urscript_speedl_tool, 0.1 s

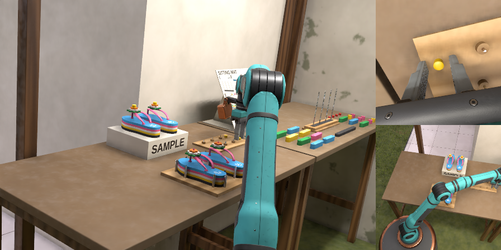R 279 503 1882, 0 100 0, -61 0 -79, 33. Camera 526, 3 25 97, 99 -11 0

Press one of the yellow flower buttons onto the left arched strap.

speedl(in_tool([-0.002, -0.005, 0.000, 0.00, 0.00, 0.00]), a=5)
rq_move(254)
